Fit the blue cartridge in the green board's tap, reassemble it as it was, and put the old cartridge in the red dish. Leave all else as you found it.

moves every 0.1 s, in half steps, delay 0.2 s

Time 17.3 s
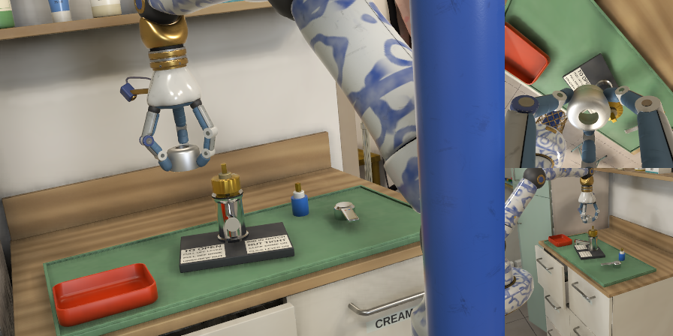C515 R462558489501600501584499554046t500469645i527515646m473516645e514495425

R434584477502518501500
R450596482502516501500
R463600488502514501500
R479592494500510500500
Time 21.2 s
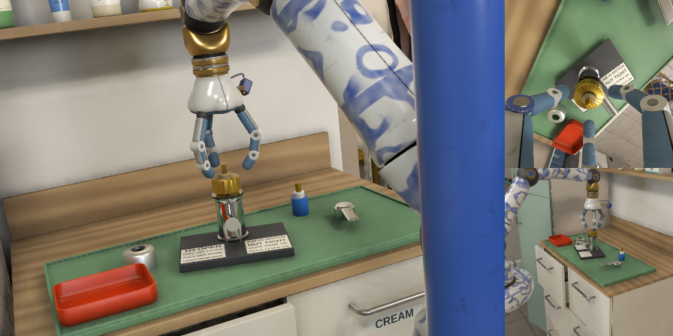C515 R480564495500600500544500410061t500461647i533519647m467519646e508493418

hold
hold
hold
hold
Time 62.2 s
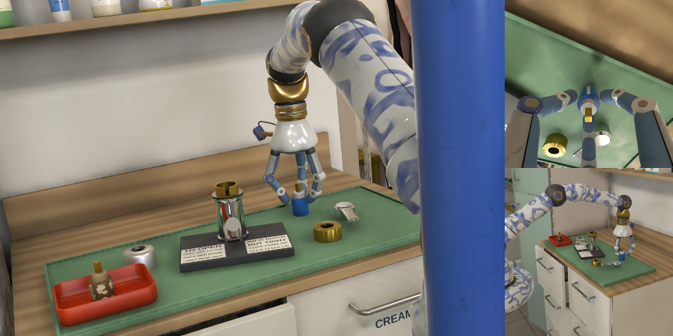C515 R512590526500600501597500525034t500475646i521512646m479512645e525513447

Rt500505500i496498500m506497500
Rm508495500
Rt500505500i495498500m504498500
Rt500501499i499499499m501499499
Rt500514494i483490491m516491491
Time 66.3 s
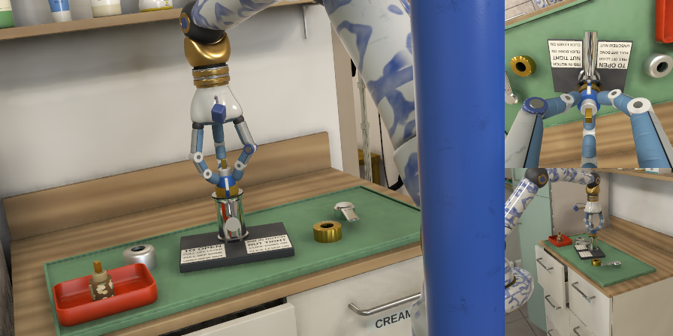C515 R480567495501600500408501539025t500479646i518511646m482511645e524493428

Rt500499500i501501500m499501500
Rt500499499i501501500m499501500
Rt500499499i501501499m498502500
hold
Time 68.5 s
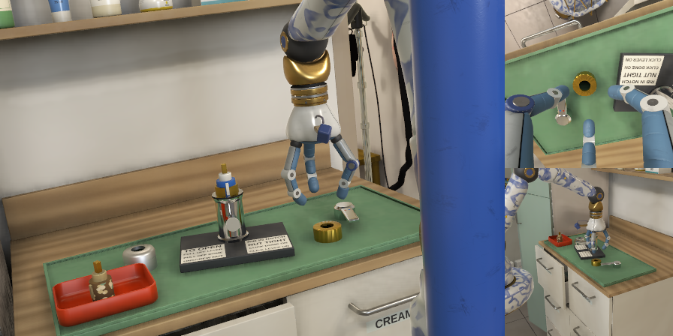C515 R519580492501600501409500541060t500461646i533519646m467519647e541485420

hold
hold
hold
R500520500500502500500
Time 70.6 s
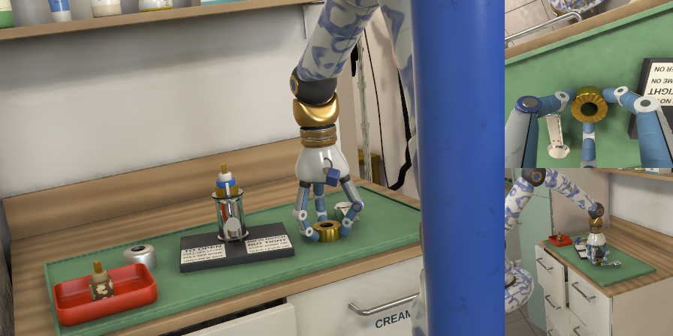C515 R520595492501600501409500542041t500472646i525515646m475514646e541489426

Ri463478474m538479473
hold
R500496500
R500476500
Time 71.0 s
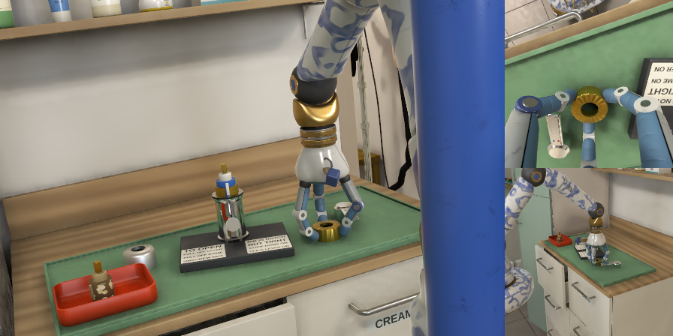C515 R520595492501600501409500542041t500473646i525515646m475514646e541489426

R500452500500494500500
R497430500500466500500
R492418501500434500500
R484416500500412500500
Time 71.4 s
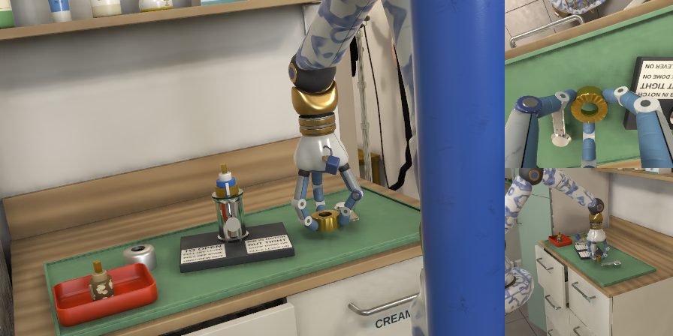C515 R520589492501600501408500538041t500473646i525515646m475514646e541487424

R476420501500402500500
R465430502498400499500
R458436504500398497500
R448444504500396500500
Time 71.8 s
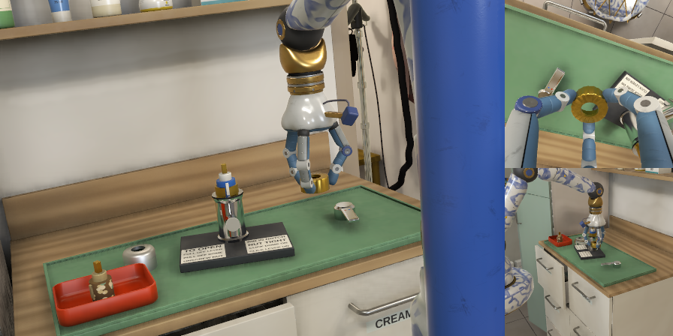C515 R516572492500600501403501475041t500473646i525515646m475514646e543484419

R441450503500398500500
R434458505500398500500i462478474m539479473
R427464505500398500500
R418472505500398500500
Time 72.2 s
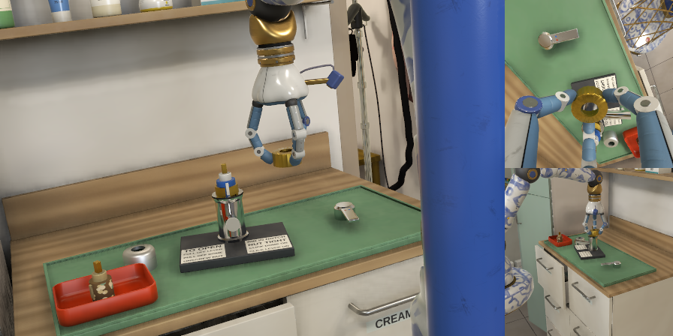C515 R505560493501600501446502416041t500473646i525515646m475514646e543485421

R414478504500400500500
R418488505500410500500
R431500506500426500500
R456522503500456500500
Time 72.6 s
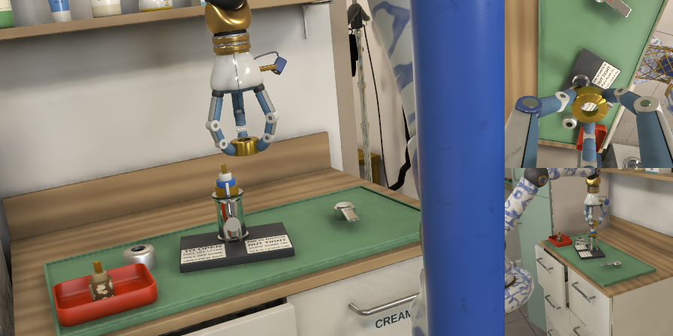C515 R488554494501600501516501401041t500473645i525515646m476515646e538490428

R482542500500482500500
R498548499
R503544500
R500526500i461479474
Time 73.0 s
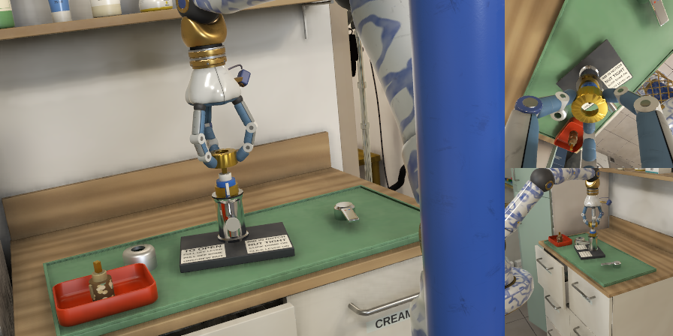C515 R480560495501600501543500410041t500473645i525515646m476515646e533495434

R500508500
hold
hold
hold
R498506499
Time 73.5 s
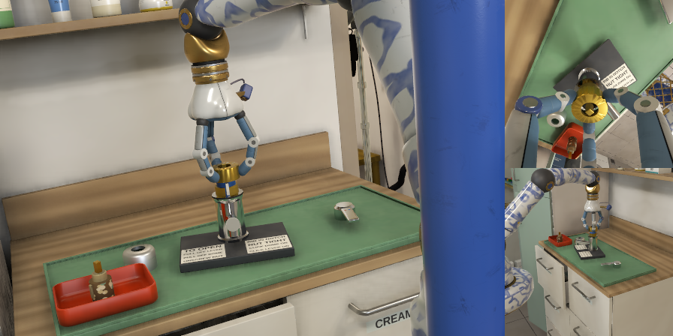C515 R480565495501600501543501410041t500473645i525515646m475515646e534496434

R498512496499500502500
R500518497
R501522498500504500500t500527486i463480476m537481475
R500516500500524500500t500525488i466482479m534483478
R500510500500548500500t500522491i468483482m533483481
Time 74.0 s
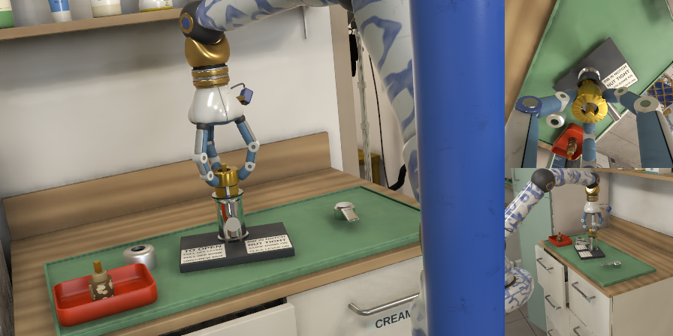C515 R479567495500600501543500410041t500473645i525515646m475515646e534496435

R500508500499578502500t500521491i469484483m531484482
R500502497499600502500
R498502499500612500500i469485484m530485483
R498502499498614499500t500521491i470486484m529486484
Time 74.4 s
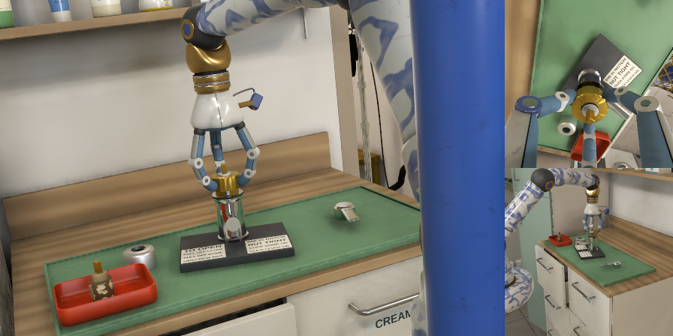C515 R480569495500600501512501401041t500472646i526515646m476515646e533495433

R498502499500614500500
R498502499500614500500i471487485
R498502499500614500500t500520492
R498502499499616502500m528486485
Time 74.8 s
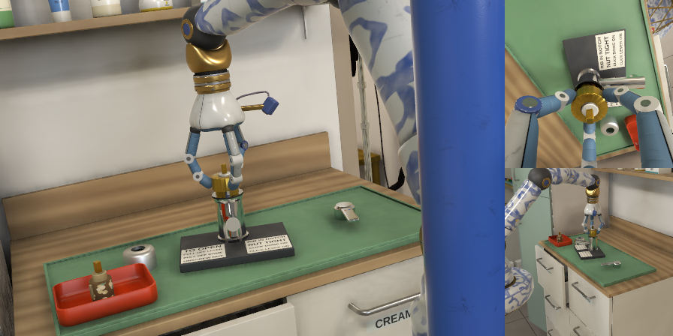C515 R480569495500600501436501423041t500472646i526515646m476515646e529494431

R498502499500614500500
R497502497500614500500
R497502497500614500500e488498493
R498502499499614502500
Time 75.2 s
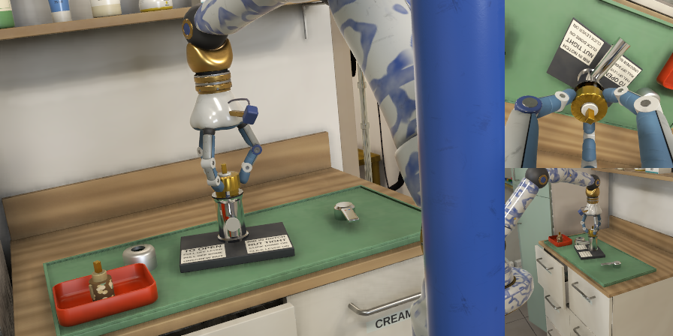C515 R480569495500600501400500495041t500472646i525515646m476515646e525493428

R497502500499614502500
R496502499500614500500
R496502499500614500500t500520492i472487486m528488486
R497502500499614502500
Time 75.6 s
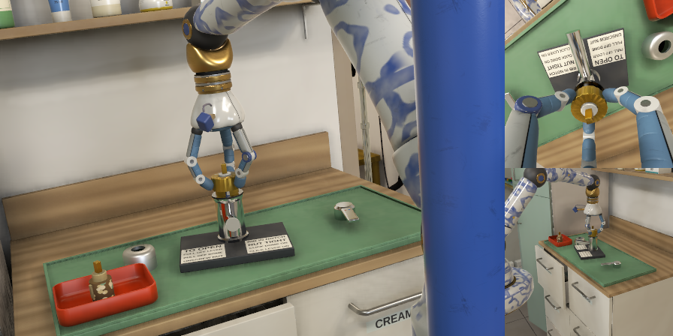C515 R480569495500600501429499570041t500472646i525515646m475514646e523492426

R497502500499614502500
R497502500500614500500
R497502500500614500500
R497502500500614500500
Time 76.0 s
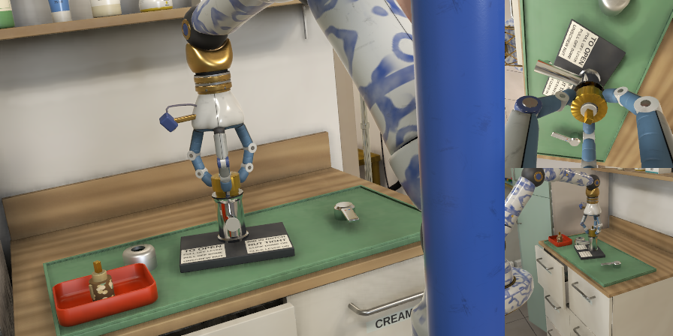C515 R480569495500600501504499600041t500472646i525515646m475515646e519492424

R497502500500614500500
R499502502500614500500
R499502502499614502500
R499502502499614502500
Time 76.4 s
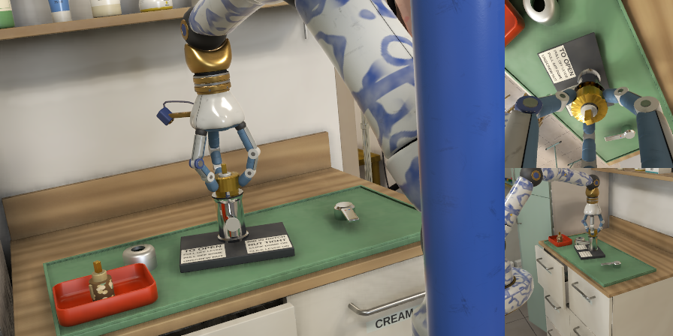C515 R480569495501600501575499566041t500472646i525515646m475515646e515492422

R499502502500614500500
R499502502500610500500t500514495i479490491m522490491
R500502500500592500500t500505499i492496498m508496498
R500502500500566500500t500499500i500500501m499500500
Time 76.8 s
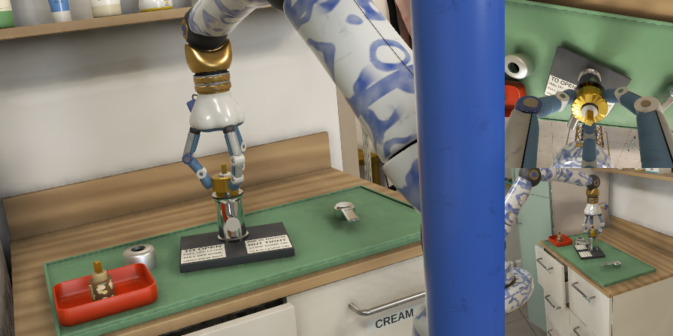C515 R480569495500600501599500489041t500472646i525515646m475515646e512493421

R500502500500532500500t500499500i500501500
R502502501500502500500t500498500i501501500m498501500
R502502501500470500500t500498500m498501500
R500500500500444500500t500494500i504503500m495503500
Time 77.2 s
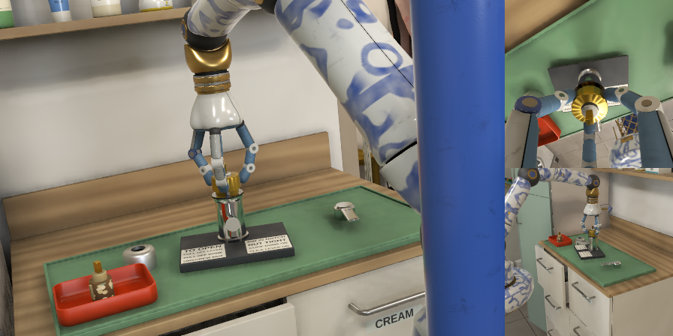C515 R480569495500600501582500443045t500470646i527516647m474516646e509493420

R500498500500416500500t500493500i506503500m494503500
R500498500500396500500i505502500
R502500501501388498500
R500500500502386501500m499500500
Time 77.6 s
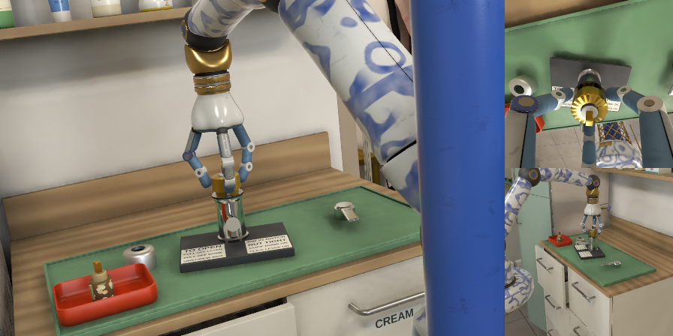C515 R480569495500600501598500478054t500465646i530518647m470518646e511493420

R500500500500386500500
R500500500500386500500
R500500500500386500500
R501498498500386500500
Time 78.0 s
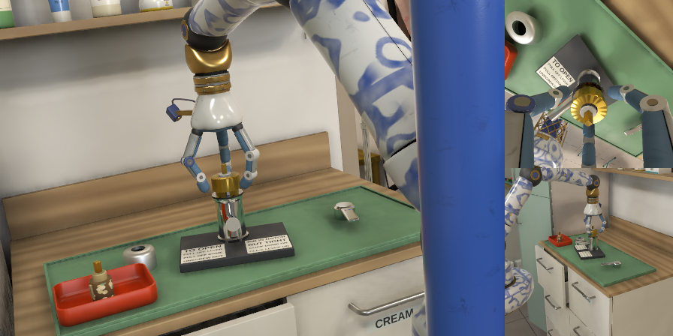C515 R480569495500600501583499556060t500462646i533519647m467519646e515492422

R501498498500386500500
R500500500500386500500
R500500500500384500500
R500500500500386500500
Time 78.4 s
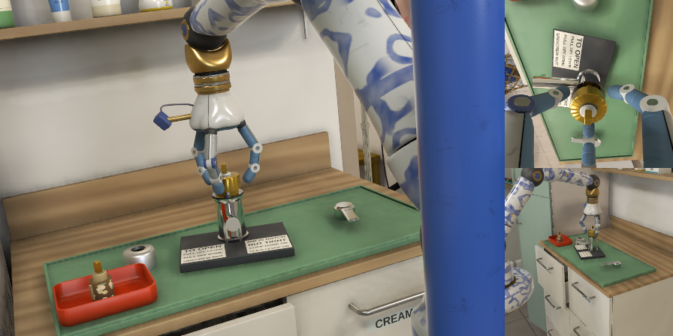C515 R480569495500600501514499599060t500462646i533519647m467519646e518492424

R502500501500386500500
R502500501500384500500
R500500500500386500500
R498500499500386500500
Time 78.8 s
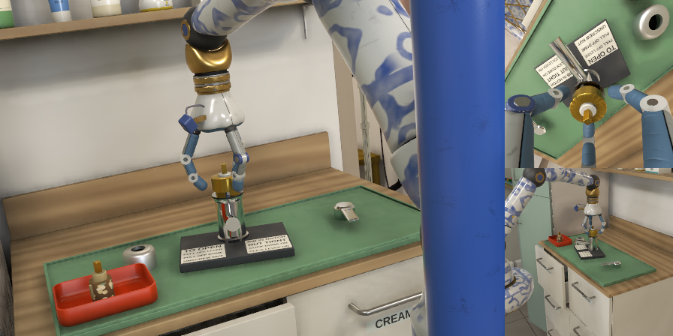C515 R480569495500600501436499576060t500462646i533519647m467519646e522492426

R500500500500386500500
R502498501501384498500
R500498500501384498500
R500500500500386500500e524506515
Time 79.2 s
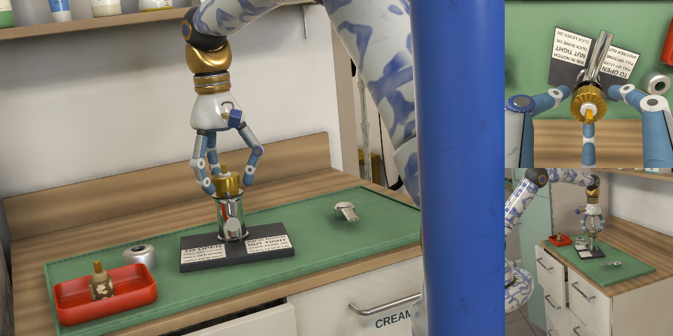C515 R480569495500600501400500504060t500462646i533519647m467519646e525493428

R500500500500386500500
R503500500500386500500
R500500497500386500500
R498500499500390500500t500502500i498499500m502499500
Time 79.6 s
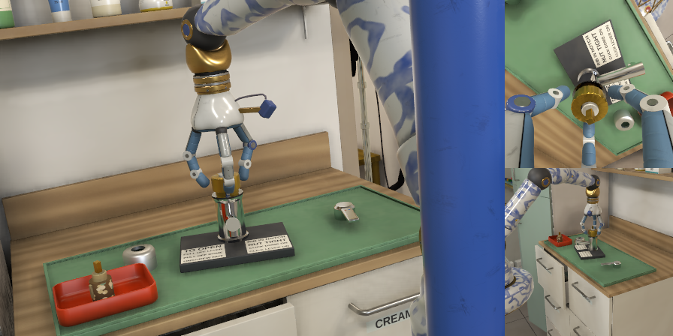C515 R480569495500600501431501428060t500462646i533519647m467519646e529494431

R500500500500406500500t500503499i496498499m504498499
R502500501500428500500t500511497i486492496m514492496
R500498500500456500500t500504500i497498500m503498500
R500498500500480500500t500503501i497499501m502499501
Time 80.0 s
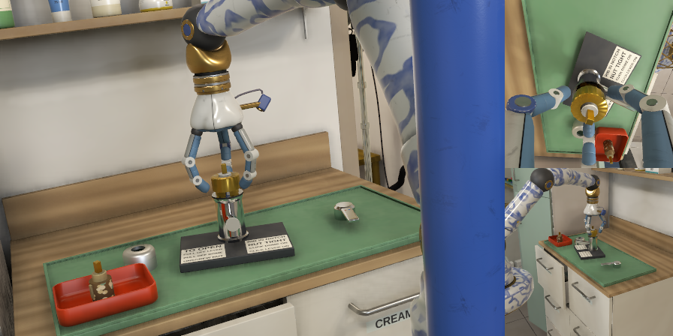C515 R480569495501600501501501400057t500464646i532518646m468518646e533495434

R500498500500492500500t500501500i495497499m505498499
Rt500516494i478487490m522488490
Rt500528486i465479477m535480478
R500500500t500530484i462478472m538478473
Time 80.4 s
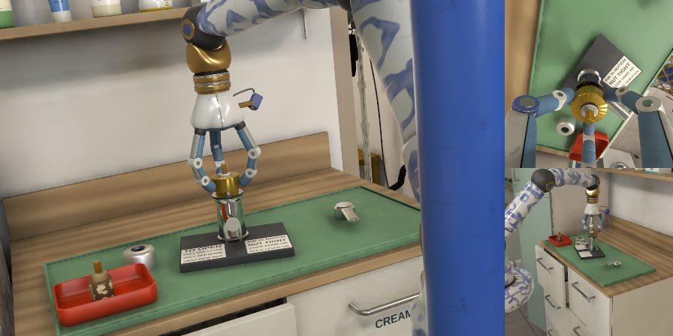C515 R480569495501600501523501403046t500469646i527516646m473515646e534496434

R500498500500506500500t500529485i462478473m537479474
R500498500500532500500i463479474
R500498500500560500500
R500498500500588500500
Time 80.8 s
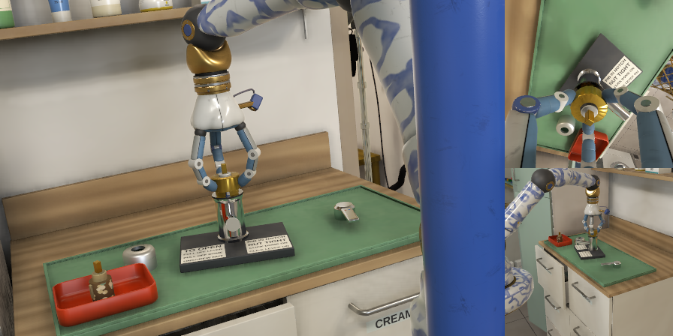C515 R480569495501600501521501402041t500472644i525514645m475514645e533496434

R500498500500606500500
R500498500500612500500
R500498500500614500500
R500498500500616500500
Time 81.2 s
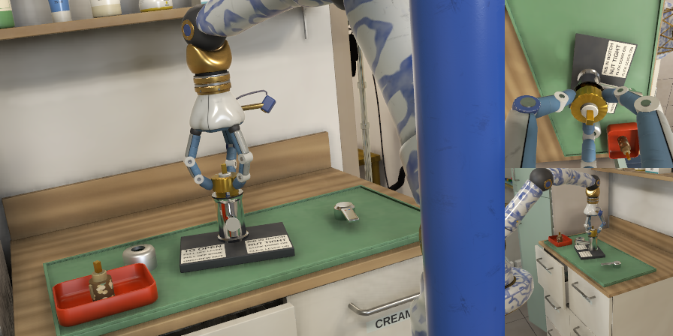C515 R480569495500600501464501407041t500472644i525514645m475514645e531495432

R500498500500614500500
R500498500500614500500
R500498500500614500500
R500498500500614500500
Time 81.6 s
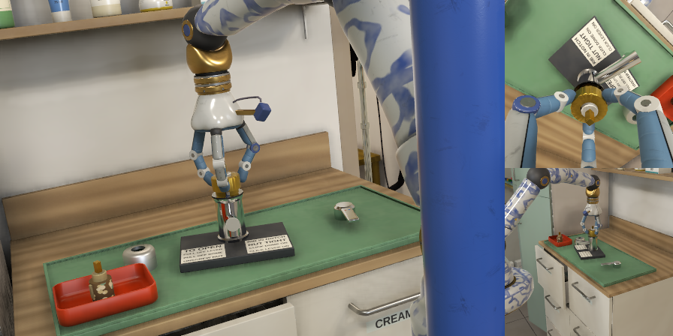C515 R480569495500600501407500464041t500472644i525514645m475514645e527493430

R499498502500616500500i462480474
R499498502500616500500
R499498502500614500500
R500498500500614500500
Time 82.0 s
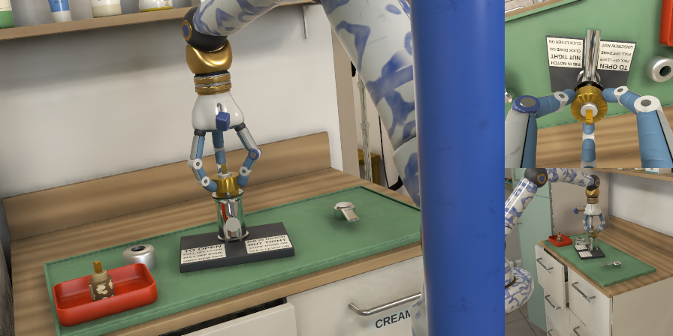C515 R480569495500600501411500545041t500472645i525514645m475514645e523492427

R499498502500614500500
R499498502500614500500
R499498502500616500500m538481474
R499498502502616501500
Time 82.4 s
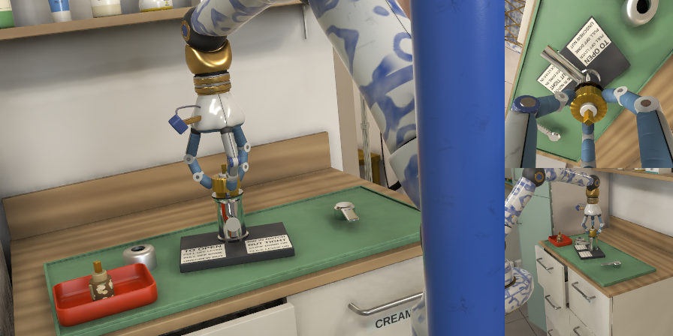C515 R480569495501600501473499596041t500472645i525514645m475513645e520492425

R499498502502614501500
R499498502500614500500
R499498502499616502500
R499498502500616500500
